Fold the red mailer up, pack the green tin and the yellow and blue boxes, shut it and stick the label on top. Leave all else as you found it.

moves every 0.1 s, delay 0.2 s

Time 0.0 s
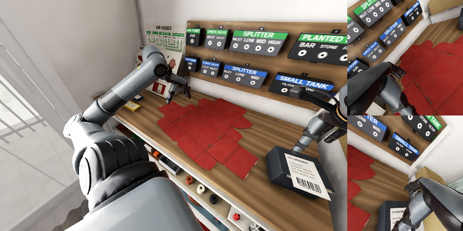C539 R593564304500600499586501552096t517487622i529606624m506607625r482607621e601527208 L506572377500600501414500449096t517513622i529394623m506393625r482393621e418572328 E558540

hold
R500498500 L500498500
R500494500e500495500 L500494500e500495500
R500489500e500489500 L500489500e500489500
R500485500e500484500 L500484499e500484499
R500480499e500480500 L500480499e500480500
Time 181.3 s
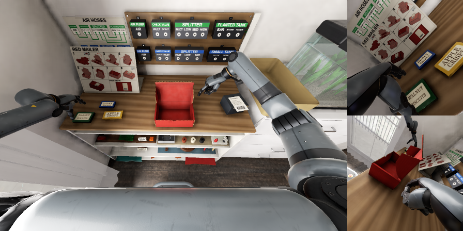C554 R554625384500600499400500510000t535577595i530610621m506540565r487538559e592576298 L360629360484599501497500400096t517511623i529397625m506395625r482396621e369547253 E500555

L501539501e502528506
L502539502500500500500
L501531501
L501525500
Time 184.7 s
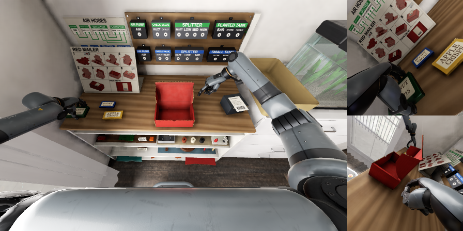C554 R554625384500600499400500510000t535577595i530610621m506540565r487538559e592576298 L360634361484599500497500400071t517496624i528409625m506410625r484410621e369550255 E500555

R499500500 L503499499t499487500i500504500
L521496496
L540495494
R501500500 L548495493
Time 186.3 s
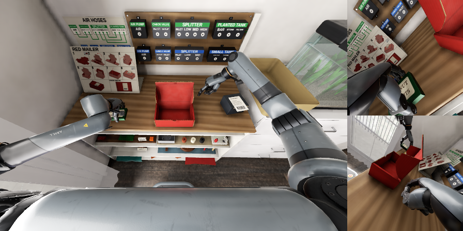C554 R554625384500600499400500510000t535577595i530610621m506540565r487538559e592576298 L429627350485599500498500400071t516496624i528409625m506410625r484410621e373568259 E500555

L550495493
L550495493
L550495494e526523530
L549496498
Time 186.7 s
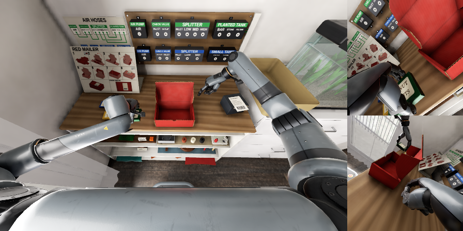C554 R554625384500600499400500510000t535577595i530610621m506540565r487538559e592576298 L450624346485599500498500400071t515496624i528409625m506410625r484410621e382581270 E500555

L549498501
L550499503
L550499504
L550499505500500500500e542509530
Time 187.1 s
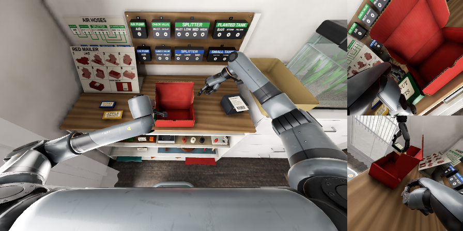C554 R554625384500600499400500510000t535577595i530610621m506540565r487538559e592576298 L472623346485599500498500400071t515496624i528409625m506410625r484410621e397590283 E500555

L549500506e542505528
L545500508t501487500i501503500e540503523
L539501512
L529503518
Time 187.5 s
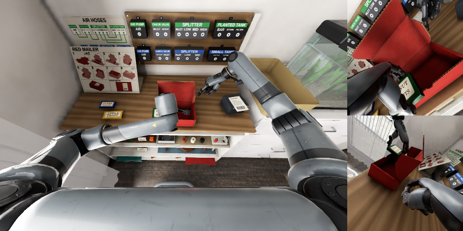C554 R554625384500600499400500510000t535577595i530610621m506540565r487538559e592576298 L493624349484599499499499400071t515496624i528409625m506410625r484410621e416593295 E500555

L519507522
L512513519
L506521514i501503501
L502533507i501503501
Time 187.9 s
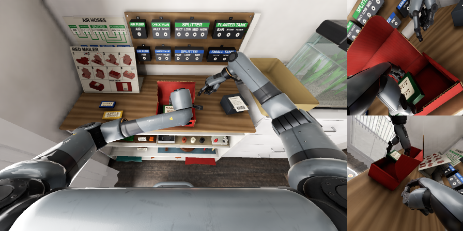C554 R554625384500600499400500510000t535577595i530610621m506540565r487538559e592576298 L504628358484599499498499400071t516496624i528409625m506410625r484410621e426593300 E500555

L500541502i501503501e501508493
L499536500i501503500e500506494
L499527500i501503500e500505495
L499520500i501503500
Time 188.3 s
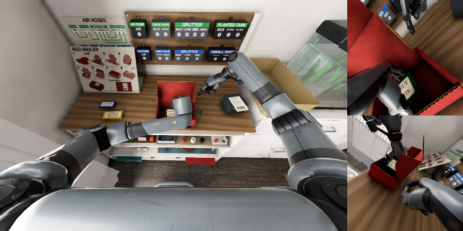C554 R554625384500600499400500510000t535577595i530610621m506540565r487538559e592576298 L504642359484599499498499400071t516496624i528408625m506410625r484410621e428595298 E500555

L500515499i501503500
L500508499t499487500i501503500
Li501503500
Li501503501
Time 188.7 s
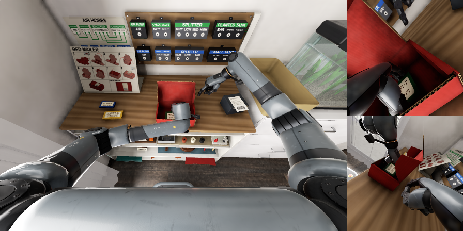C554 R554625384500600499400500510000t535577595i530610621m506540565r487538559e592576299 L504648360485599501499501400071t516496624i528408625m506410625r484410621e428597297 E500555

Li501503501
L500500501500500500500t500487500i501503501
Li501503500
Li501503500
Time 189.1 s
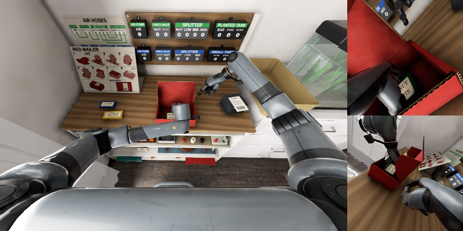C554 R554625384500600499400500510000t535577595i530610621m506540565r487538559e592576299 L504648359485599502499502400071t516496624i528409625m506410625r484410621e428597297 E500555

Li501503500
Li501503500
L500500500500500500500i501503500
Li501503500
Li501503501
Li501503501
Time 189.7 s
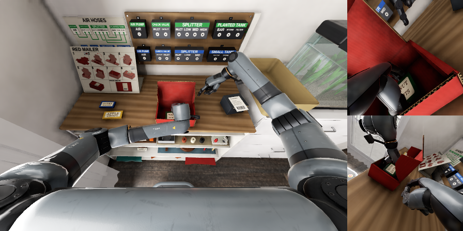C554 R554625384500600499400500510000t535577595i530610621m506540565r487538559e592576298 L504648359485599502499502400071t516496624i528409625m506410625r484410621e428597296 E500555

Lt500490500i501502500m500505500r500503500
Lt500497500i500501500m500502500r500501500
Lt500501500i500499500m500499500r500499500
Lt500501500i500498500r500498500
Lt500501500i500497500m500498500r500498500
Lt500502500i500497500m500497500r500497500
Lt500505500i500495500m500495500r500495500
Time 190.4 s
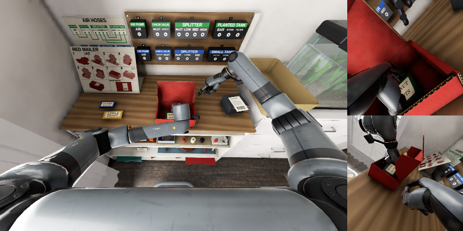C554 R554625384500600499400500510000t535577595i530610621m506540565r487538559e592576298 L504648359485599502499502400075t516499623i528406625m506408625r483408621e428597296 E500555

Lt501505500i500497500
Lt501503500
Lr500499500
L500497500
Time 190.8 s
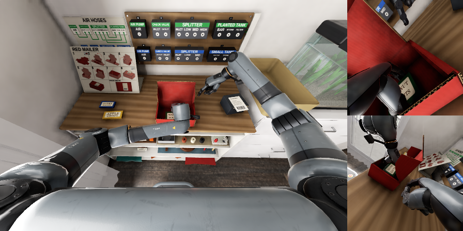C554 R554625384500600499400500510000t535577595i530610621m506540565r487538559e592576298 L504648360485599502499502400084t516504623i528403625m506403625r483404621e428597296 E500555

L500486499498500501500
L500473498
L499463498
L497458497t501500500
L491465493e490492504
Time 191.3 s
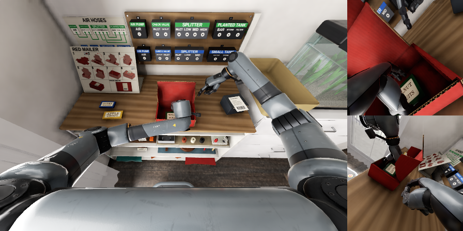C554 R554625384500600499400500510000t535577595i530610621m506540565r487538559e592576298 L504640359485599500499500400084t516503623i528403625m506403625r483403621e427595298 E500555

L485477487e483495499
L475485479
L465489473
L459493476
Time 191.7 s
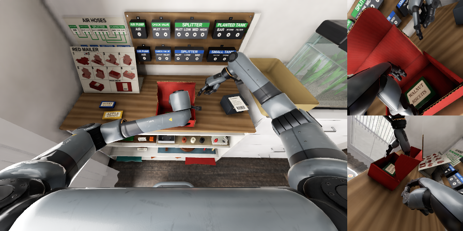C554 R554625384500600499400500510000t535577595i530610621m506540565r487538559e592576298 L497626353485599500499500400084t517503623i528403625m506403625r483403621e420593297 E500555

L457496484
L454499491499500500500e459491476
L450500496e458486473
L448501497e459483470
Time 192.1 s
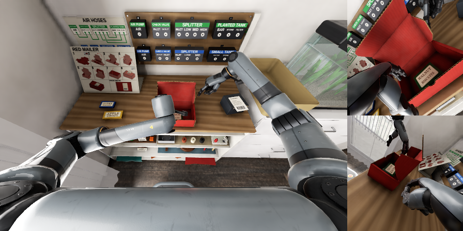C554 R554625384500600499400500510000t535577595i530610621m506540565r487538559e592576298 L481623346485599501498500400084t517503623i528403625m506403625r483403621e402592287 E500555

L451501497e464481470
L470500498
L491499499
hold
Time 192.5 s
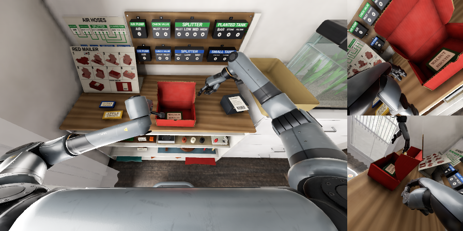C554 R554625384500600499400500510000t535577595i530610621m506540565r487538559e592576298 L460623345485599500498500400084t517503623i528403625m506403625r483403621e388585275 E500555

hold
hold
hold
L499500499
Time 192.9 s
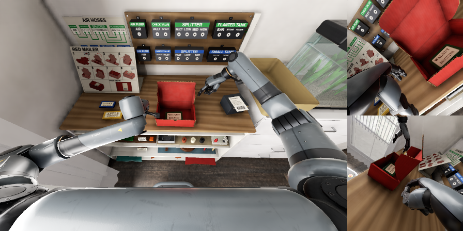C554 R554625384500600499400500510000t535577595i530610621m506540565r487538559e592576298 L459623345485599500498500400084t517503623i528403625m506403625r483403621e387585275 E500555

L500500499
hold
hold
hold
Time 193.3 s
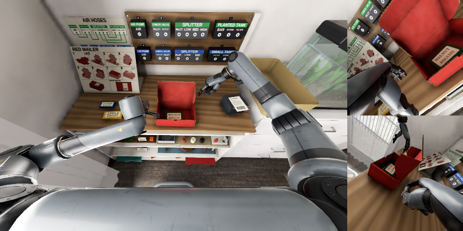C554 R554625384500600499400500510000t535577595i530610621m506540565r487538559e592576298 L459623345485599500498500400084t517503623i528403625m506403625r483403621e387585275 E500555

L481501505500499498500t500497500i500502500m500503500r500502500
L462503511500498497500t500496501m500501500r500504500
L453504513500498497500t500485501i499507501m500504500
L453504513500498497500t499498500i500503500m500502500
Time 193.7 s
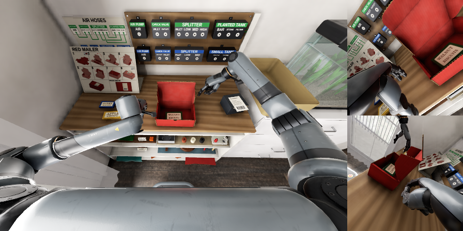C554 R554625384500600499400500510000t535577595i530610621m506540565r487538559e592576298 L449624348487599499500499400079t517500624i528405625m506405625r483406621e383582270 E500555

L455504513501498496500t500492500i500504500m500503500e483476479
L456504514501498496500t500506499i500499499m500501500e485476482
L456504513500498497500
L455504513500498497500m500499500
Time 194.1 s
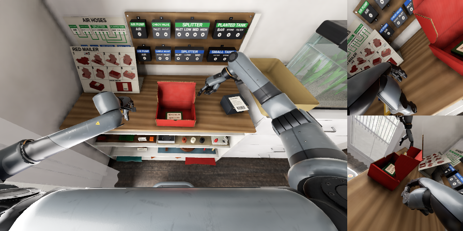C554 R554625384500600499400500510000t535577595i530610621m506540565r487538559e592576298 L432626353492600500502500400069t517494624i528409625m506408625r483407621e375572261 E500555

L455504513501498497500
L455504513501498497500
L456504513500498497500
L459504512500498497500
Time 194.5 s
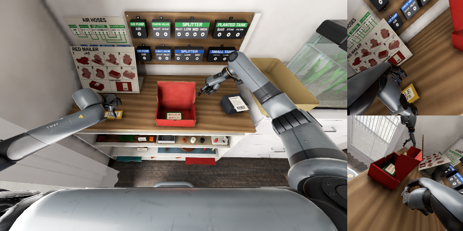C554 R554625384500600499400500510000t535577595i530610621m506540565r487538559e592576298 L412628360497600500505500400076t517499624i528407624m506407625r483407621e372564256 E500555

L475502507
L491500502
hold
hold
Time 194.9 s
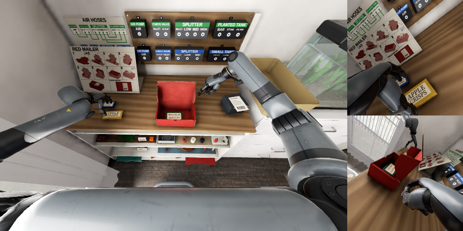C554 R554625384500600499400500510000t535577595i530610621m506540565r487538559e592576298 L401629363500600499506499400076t517499624i528407624m506407625r483407621e371562256 E500555

hold
hold
L501501500
L502501500
hold
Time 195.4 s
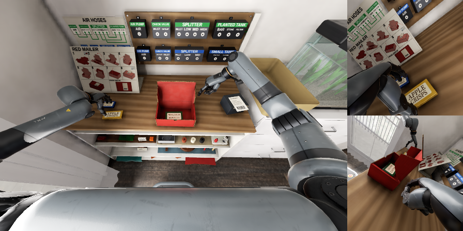C554 R554625384500600499400500510000t535577595i530610621m506540565r487538559e592576298 L401629363500600500506500400076t517499624i528407624m506407625r483407621e371562256 E500555

hold
hold
L500520500r500499500
L501538501500501499500
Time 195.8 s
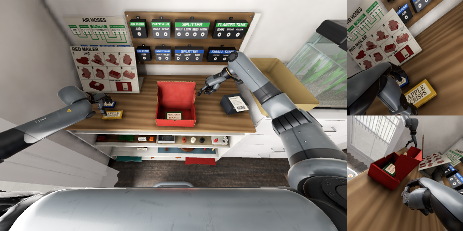C554 R554625384500600499400500510000t535577595i530610621m506540565r487538559e592576298 L401629363500600500507500400076t517499624i528407624m506407625r483407621e371562256 E500555

L502540500
L501531500e506517502
L500526499
L500521500
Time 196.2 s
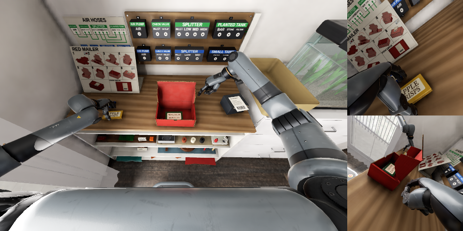C554 R554625384500600499400500510000t535577595i530610621m506540565r487538559e592576298 L402644363501600499506499400076t517499624i528407624m506407625r483406621e374572257 E500555

L500513499
hold
L500506499499500500500
L500506499
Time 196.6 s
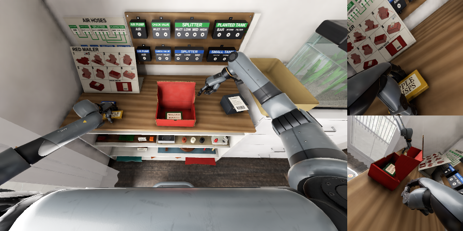C554 R554625384500600499400500510000t535577595i530610621m506540565r487538559e592576299 L401649364500600501506501400076t517499623i528407624m506407624r483406621e375575257 E500555

hold
Lt500496500i500504500m500503501r500502500
Lt500494500i499506500m500505501r500504500
Li499506500r500504500
Lt500494500i499506500r500504500
Lt500493500i499506500m500505500r500505500
